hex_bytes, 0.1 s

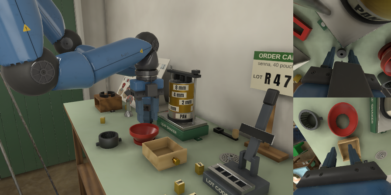R -2 238 627, 0 100 -1, 92 0 38, 38. L 2 348 860, 0 100 0, -28 0 -96, 44. Base. Camera 361, 0 27 96, 100 2 0

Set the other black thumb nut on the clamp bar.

8008008008008008009797FD8047F8800800800F51800800800
